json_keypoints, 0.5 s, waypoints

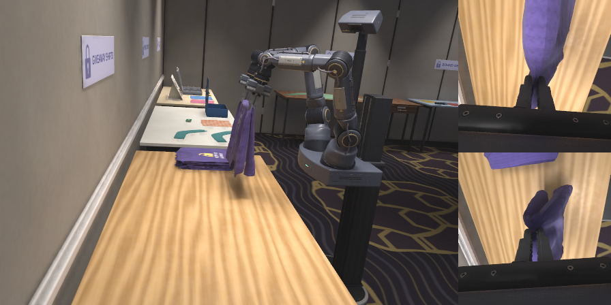R 495 -112 437, 26 -1 -97, -97 0 -26, 7. L 496 106 436, 26 0 -97, -97 0 -26, 8. Base. Camera 805 1794 718, -13 -95 -28, -99 11 8
{"right": {"points": [464.1, -110.8, 553.3, 508.0, -111.6, 440.8, 482.3, -111.6, 433.9]}, "left": {"points": [465.1, 105.6, 551.8, 482.7, 105.9, 432.3, 509.3, 106.0, 439.4]}, "base": [0.0, 0.0, 0.000]}

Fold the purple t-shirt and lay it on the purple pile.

{"right": {"points": [464.1, -111.1, 553.5, 506.8, -111.8, 440.7, 483.5, -111.7, 434.4]}, "left": {"points": [465.0, 105.4, 552.0, 483.2, 105.8, 432.7, 508.8, 105.8, 439.5]}, "base": [0.0, -159.1, -0.002]}
